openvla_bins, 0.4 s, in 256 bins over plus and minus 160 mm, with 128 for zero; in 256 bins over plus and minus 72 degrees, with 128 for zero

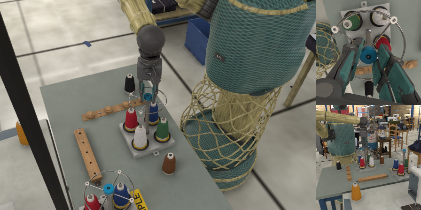R -35 -40 1073, -6 70 71, -100 -5 -4, 27. Base. Camera 980, 6 -70 -71

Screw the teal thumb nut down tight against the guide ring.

128 128 128 123 185 186 0 128 128 128
